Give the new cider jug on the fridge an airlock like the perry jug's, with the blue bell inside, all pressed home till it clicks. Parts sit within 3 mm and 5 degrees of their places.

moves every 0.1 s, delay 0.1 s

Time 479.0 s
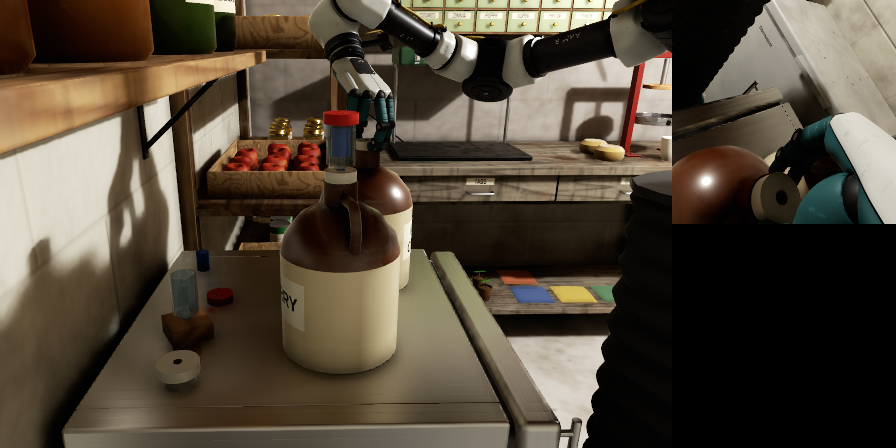C519 R514540472495600495553498415033t514519624i525566625m506567623r490543556l478542551e574512510

hold
R500506499
R500500499
R501498499
R501497499
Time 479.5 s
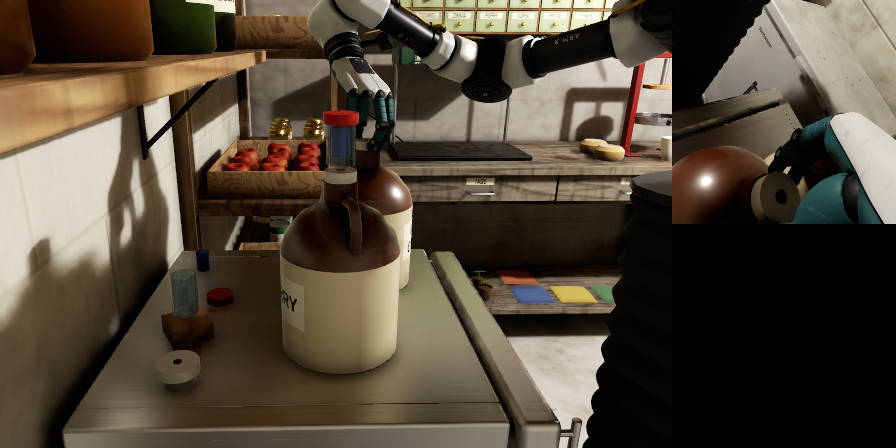C519 R514539472496600495553498415033t515520624i525567625m506568624r490543556l478542551e574512510

R502497499
R502497499
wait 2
R502498499t501519496i498491497m500491497
R502499499t499500500i500499500m500499500
Rt500498500i500502500m500502500
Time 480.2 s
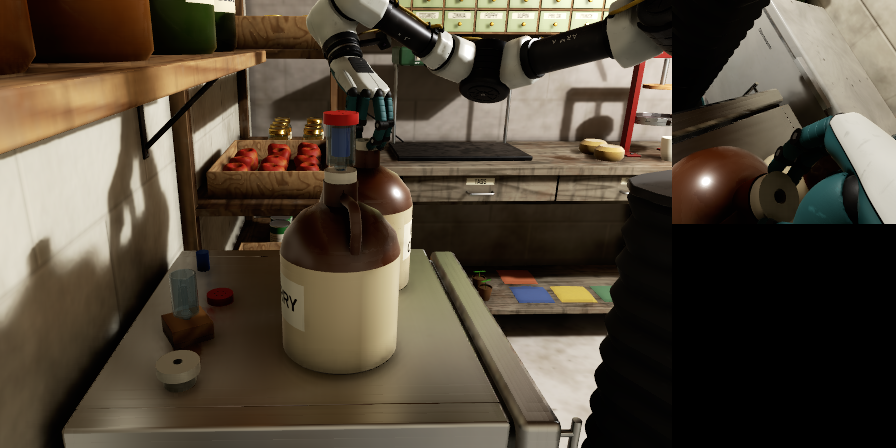C519 R514539472496600495553497415033t515520624i526568626m506568625r490543556l478542551e574512510

Rt500497500i500504500m500504500
Rt500492499i500513499m500511500r500499502l500499501
Rt500486500i499518500m500520500r500497503l501497503
R501499499t500490500i499514500m501514500r500498506l500499504
Rt500496500i498507500r500499504l500499503
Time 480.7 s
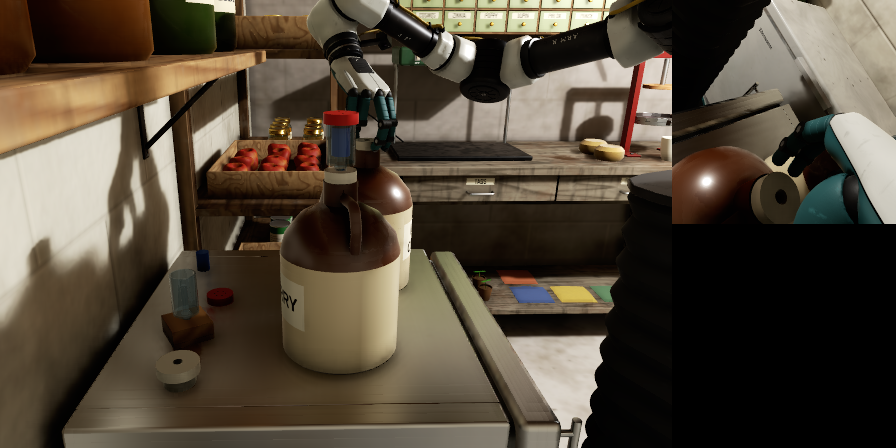C519 R514539472496600495553498415060t515508624i525583625m506583625r490541558l478540553e574512510

Rt500501500i499501500r500500503l501500506
R501494499t500502500m500499500r500500502
R501486499r500500502
R497480495500505501500r500500502
R490479487499513502500r500500502
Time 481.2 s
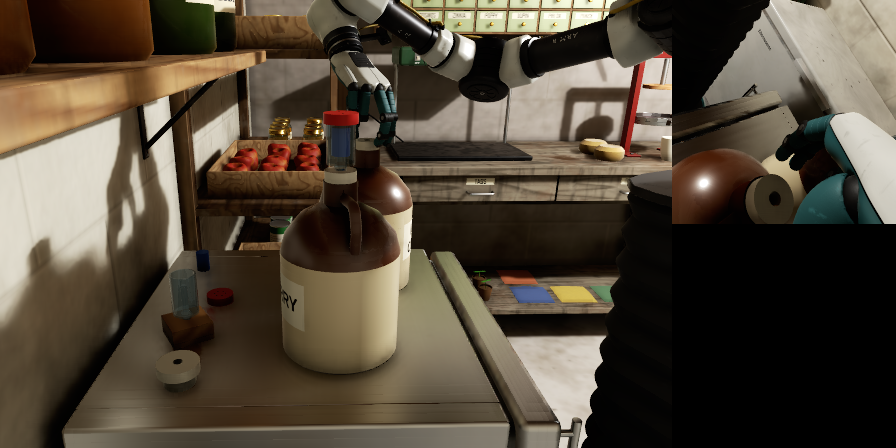C519 R514536472496600495553498415064t515507624i524586625m506586625r490540563l479540559e573512510

R483482480498520502500t500501500i500499500m500499500r500500502
R479489475498524500500r500500502
R477497472499526499500
R476503471499526498500
R477507472498526497500
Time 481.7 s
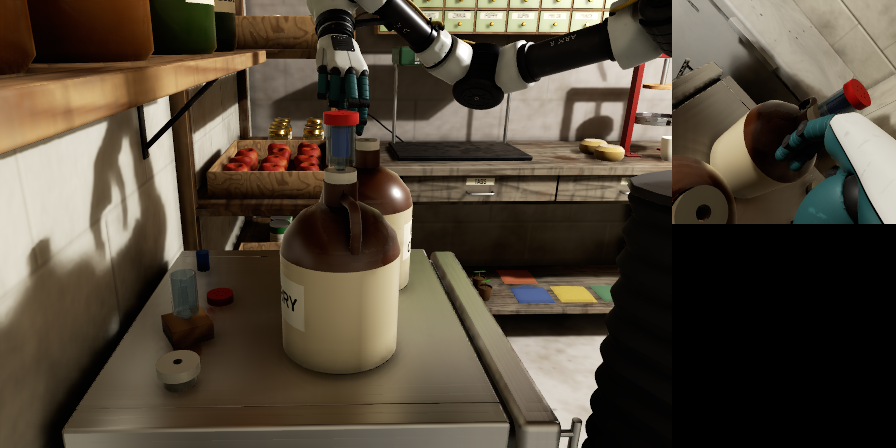C519 R504531461494600495517496401062t515508624i524585625m506585625r490540566l479540559e570514506

R479510473498526496500
R480513474497526495500
R480514474497526495500
R481515475497525495500
R481516475496525496500
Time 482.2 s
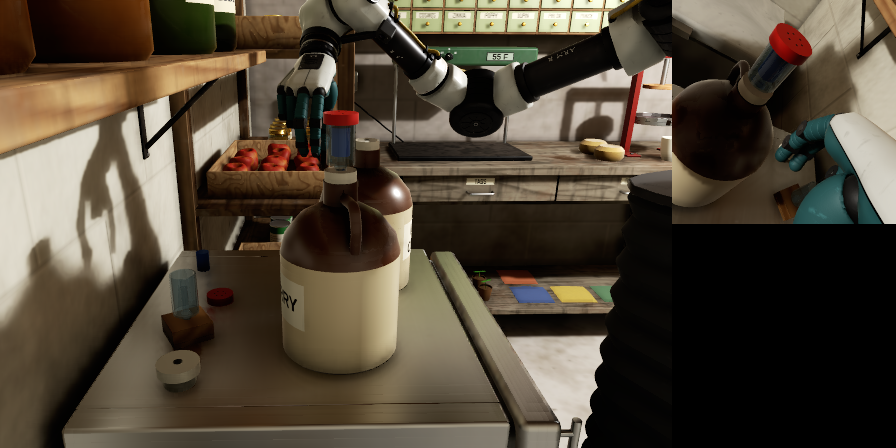C519 R492537447500600492470492405062t515508624i524585625m506585625r490540566l479540559e566525495

R480516477495525496500
R479515478495525495500
R478514479494525495500
R477514479494525495500
R476515481493525495500
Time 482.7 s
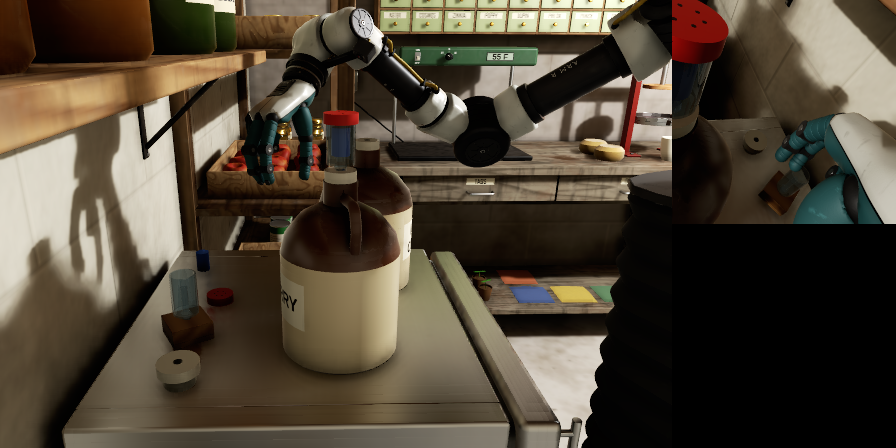C519 R481546435504598481431489429062t515508624i524585625m506585625r490540566l479540559e564536480

R474515482493524495500
R472518485492524494500
R470520487491523494500
R469524491490522495500
R467529494490521495500
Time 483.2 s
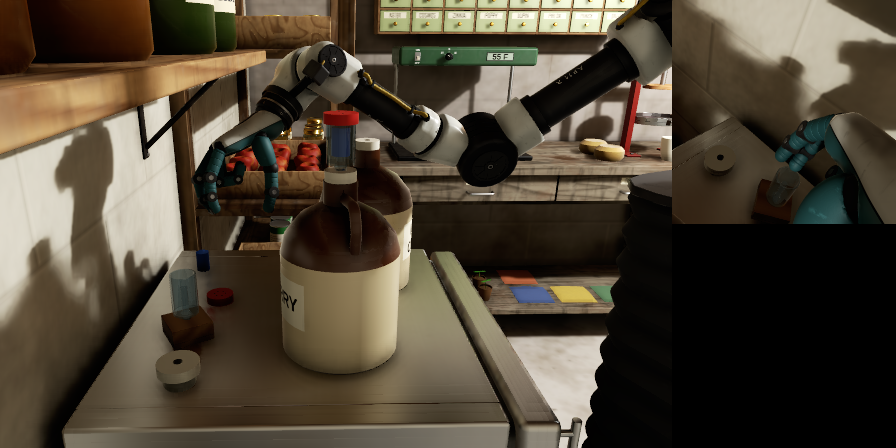C519 R466555427503593464407490465062t515508624i524585625m506585625r490540566l479540559e561541464

R467530496491520495500
R468528496493519495500
R474521496495517496500
R482513497497513496500
R489507498499509497500
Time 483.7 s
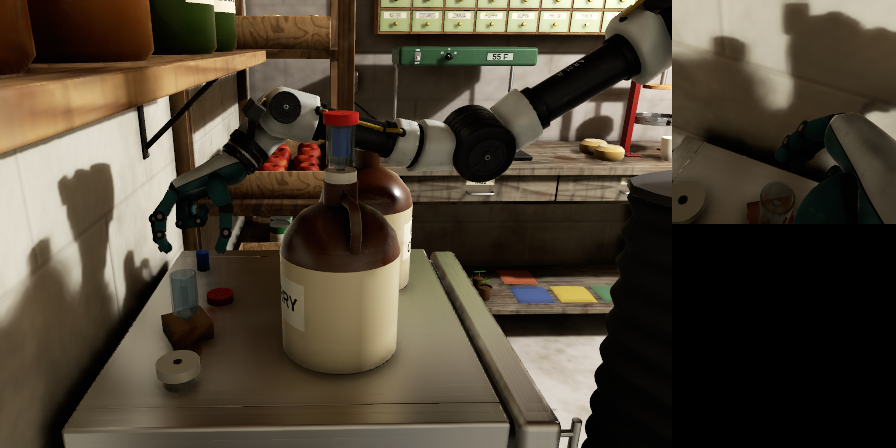C519 R449568424498587451400497498062t515508624i524585625m506585625r490540566l479540559e556536452

R494503499500506498500
R498501499500504499500
hold
hold
hold
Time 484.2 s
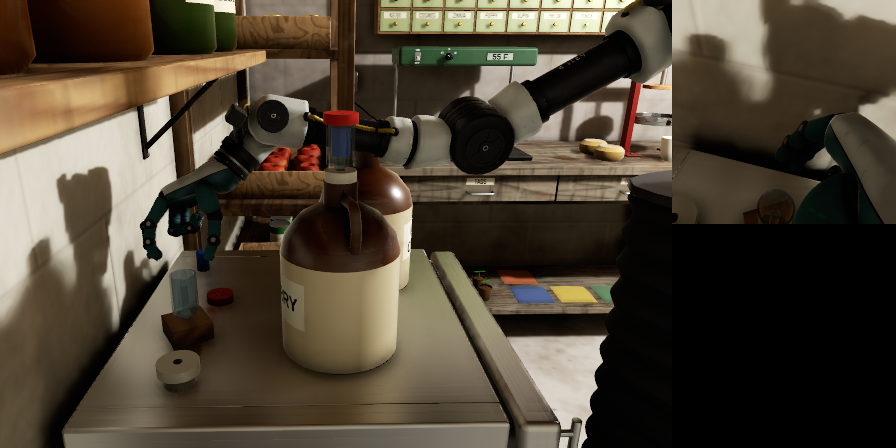C519 R446570424496587450400500506062t515508624i524585625m506585625r490540566l479540559e553532448

hold
hold
hold
R503498500
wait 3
R501504500t500505500i500498500m500498500
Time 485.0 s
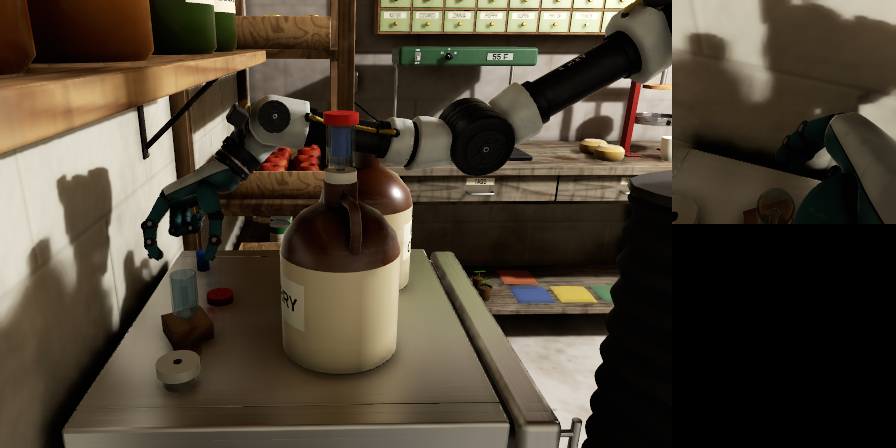C519 R446570424496587450400499506062t515508624i524585625m506585625r490540566l479540559e553533448

R500511501t501516500i499493500m500493500r500500498l500500498
R501521500t500505500i500495500m500495500r499500500l500499500
R502527500500500500500t500504500i500495500m500495500r500500501
R502523499t499500500i500495500m500495500r500500501
R502514499t500508499m500496500r500500499
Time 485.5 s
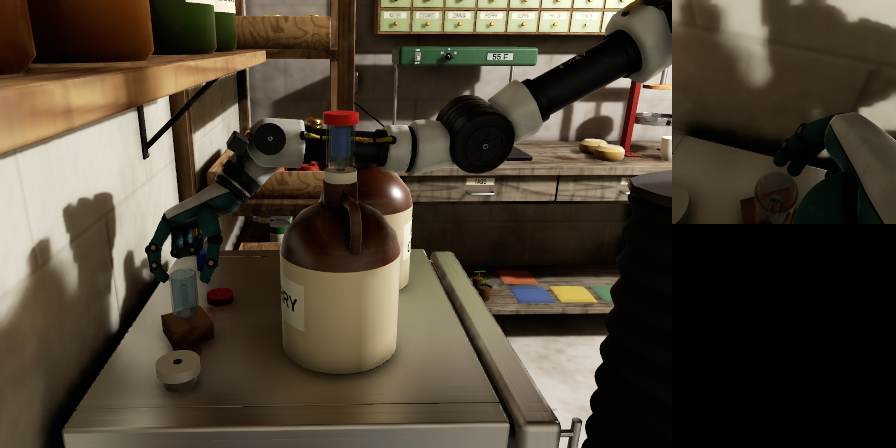C519 R446580424497587450400500506047t515517624i524579625m506579625r490540566l479539559e553532447

R502507499t502523495i499490498m500491498r500500497l500501498
R502504500t500503500i500495500m500496500r500501500l500501500
Rt500496501i501500500m500496501r500500501l500500501
Rt500509498i500493499m500495499r500500501l500500501
Rt503530490i498486496m499489496r500500497l500500498
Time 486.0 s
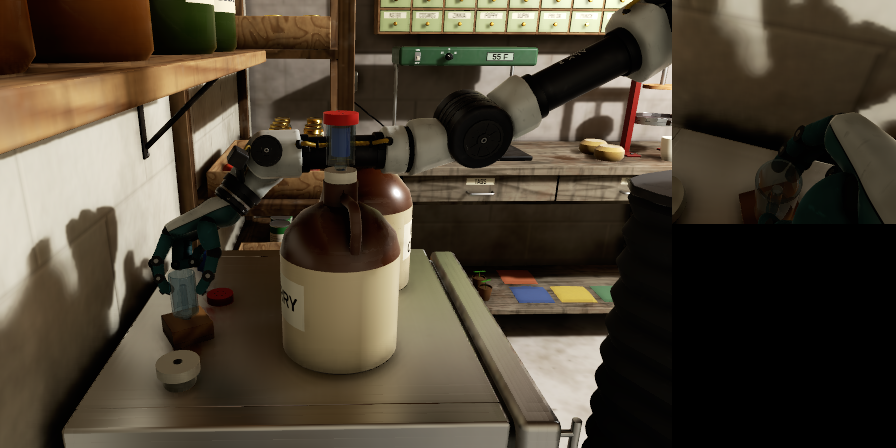C519 R446584424497587450400500506035t515522624i524573625m506572625r490540566l479539559e551529445

Rt504536487i498482496m499485494l501500497
Rt502526492i498486497m500488496l501501497
Rt502527491i498484496m500486495r500500497l501501498
Rl501501498
Rm500486496r500500497l500500498
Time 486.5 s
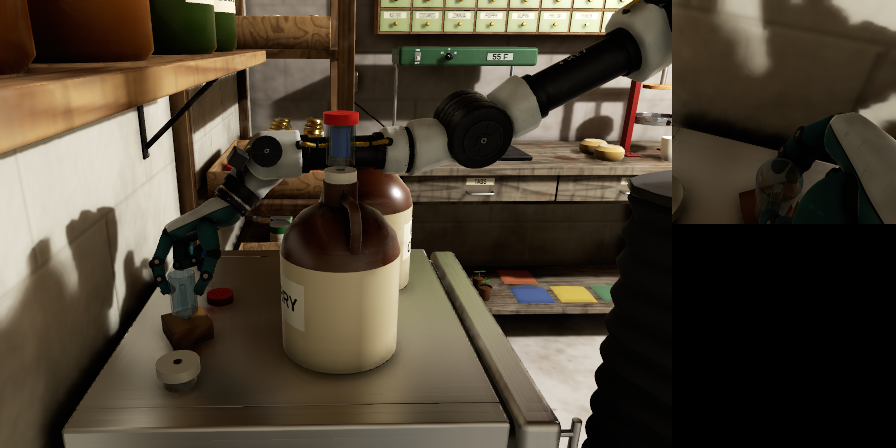C519 R446584424497587450400500506030t515526624i523572625m506571624r490540561l479540556e551529445

R502497499
R502492499r500501497l500500498
R502485499
R503477500
R507472501500498501500r500501498l500501498
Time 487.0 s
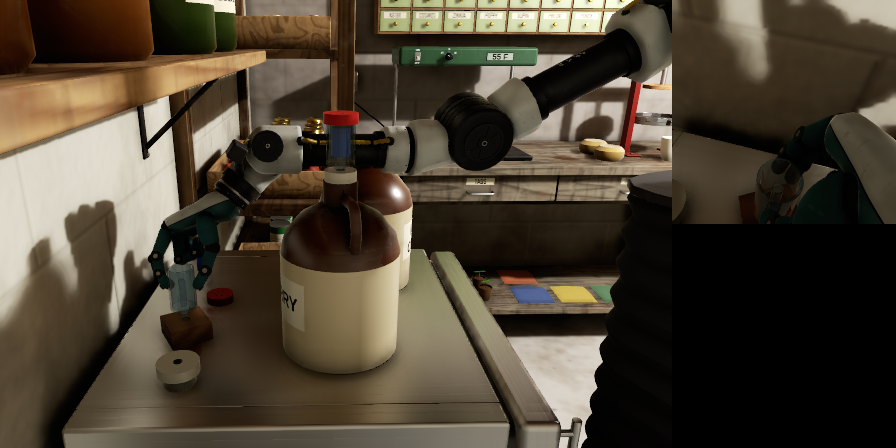C519 R446581424497587450400500506030t515526624i523572625m506571625r490541558l479540553e552530446

R515469502502493502500
R522469504503488503500t503532487i498482495m499485494
R528468505504486503500t503536485i498480494m499483493r499501499l500501499
R532467505505485503500t504539482i498478493m499481492
R536465505507485503500
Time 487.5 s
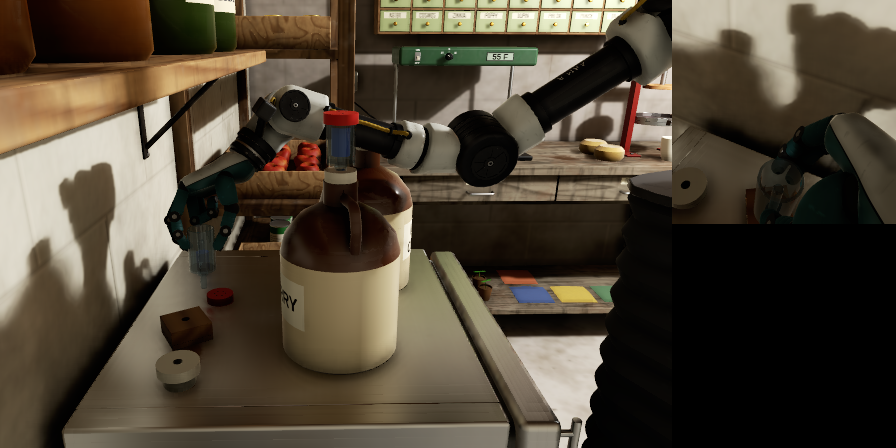C519 R455566426501589454401496490030t515527624i523572625m505571625r490542556l478542551e558538454

R537464507508485502500r500501500
R538464512507484501500
R539465518506483501500
R540468523505482499500
R540469526504481498500
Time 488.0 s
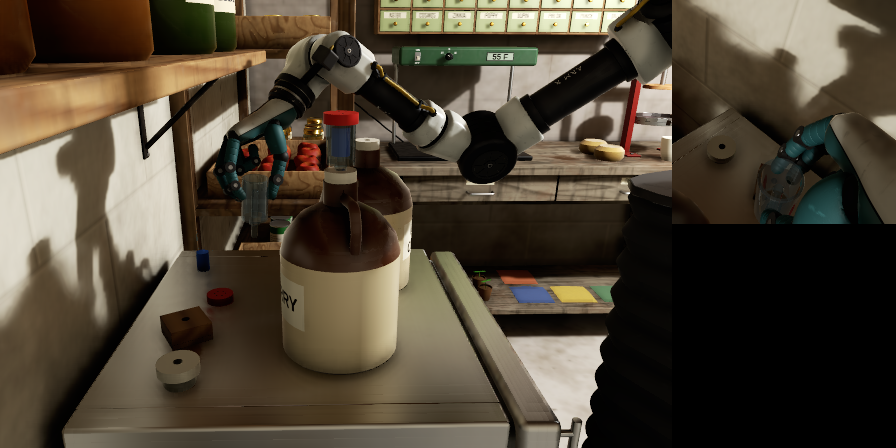C519 R474549433508594467407495463029t515527624i524572625m505571625r490543556l478542551e563541470

R539470527503481497500
R537469527502481496500
R535467528500481495500
R532464529499482496500
R529461531498482496500
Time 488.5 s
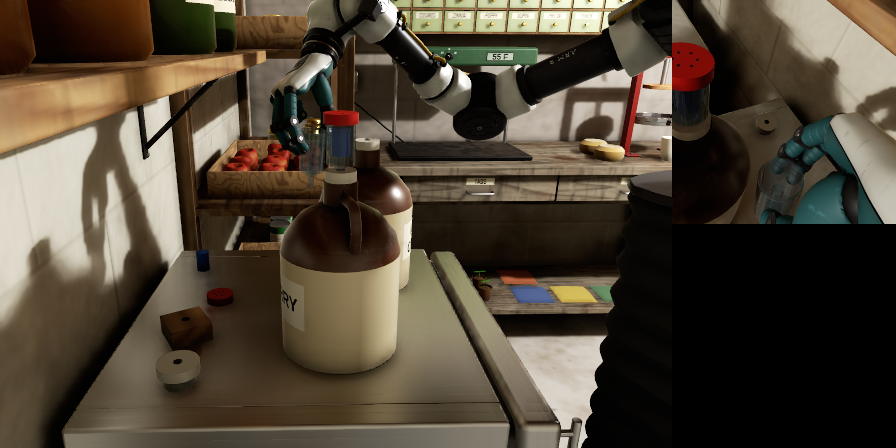C519 R494534447522595476424501434029t515527624i524572625m505571625r490543556l478542551e568527496

R526461532496482496500
R525465535494483496500
R525471536493484495500
R523482535494485494500
R520493529495487495500
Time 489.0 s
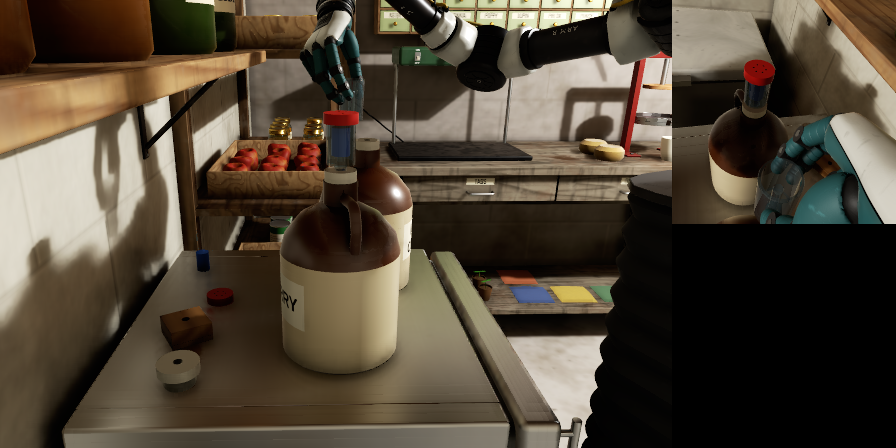C519 R508518465536591478448500415029t515527624i524572625m505571625r490543556l478542551e573507511

R514499521495490496500
R510501514496493497500
R506501507
R503500503500499499500
hold
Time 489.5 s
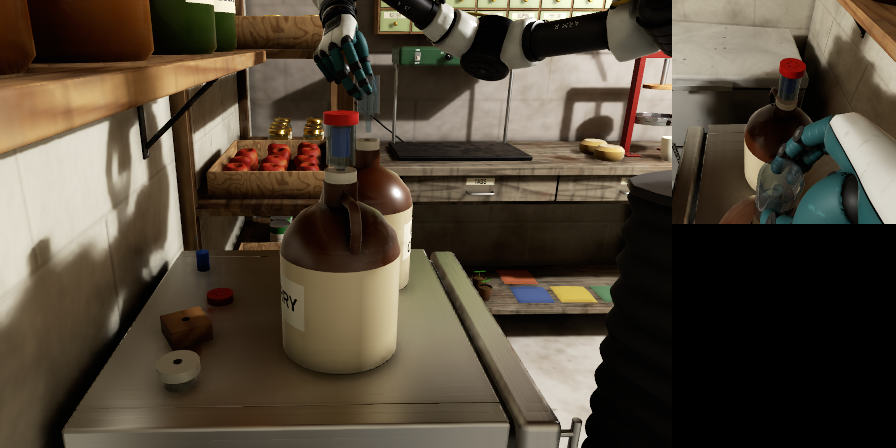C519 R513518473543588478460497409029t515527624i524572625m505571625r490543556l478542551e575502514

hold
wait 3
R501499498
hold
hold
hold
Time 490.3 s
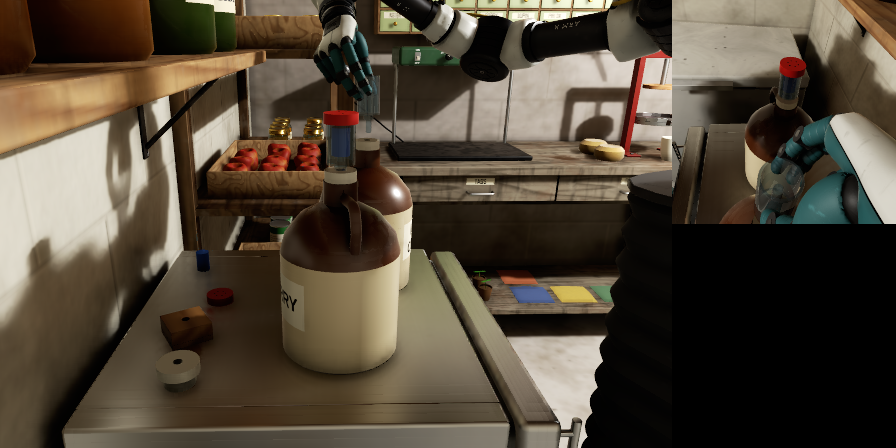C519 R513518473544587478459497409029t515527624i524572625m505571625r490543556l478542551e575502514

R501502498502500502500
R502506497503500503500
R502506498503500503500
R502504499
R501503499
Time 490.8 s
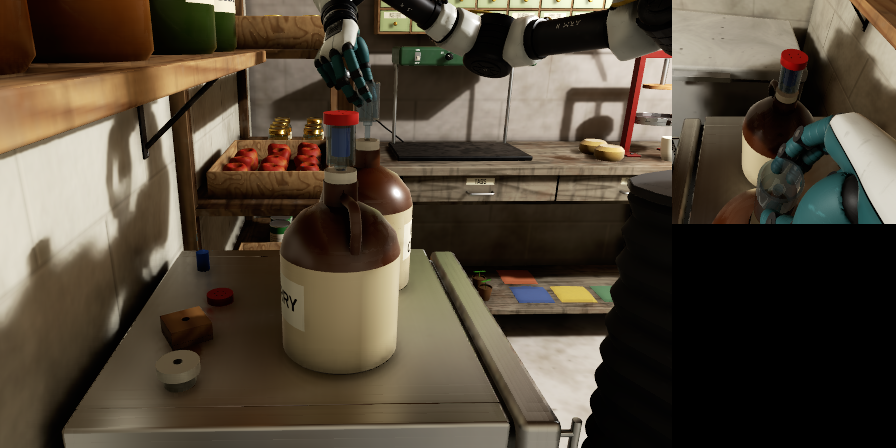C519 R513521473541589481460499409029t515527624i524572625m505571625r490543556l478542551e577501515

R501504499
R501505499
R501507499
R501509499
R501509499
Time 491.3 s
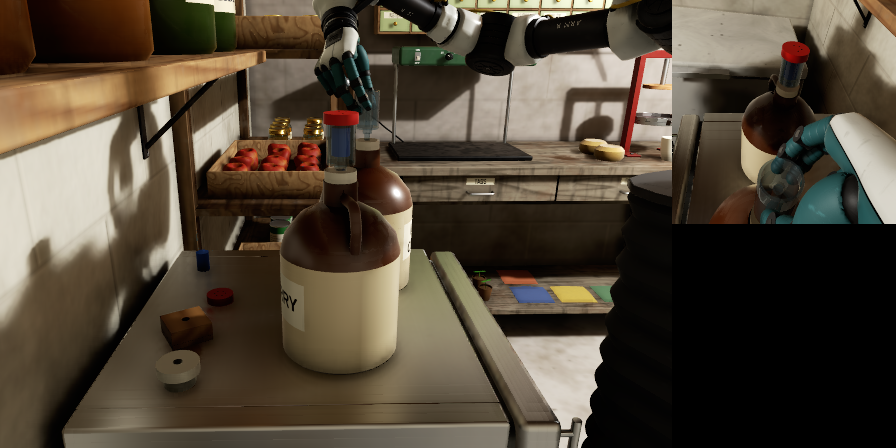C519 R513524473541589481459499409029t515527624i524572625m505571625r490543556l478542551e578500516

R501508499
R501507499
R501508499
R501510499
R500511499
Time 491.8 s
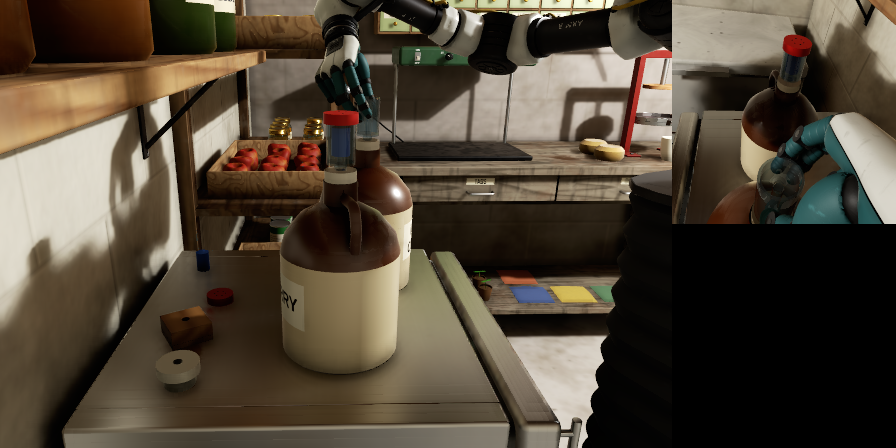C519 R514527473540590481459499409029t516527624i524571625m505571624r490543556l478542551e579500517

R500511499
hold
hold
R500505499
R500499499
R501497498
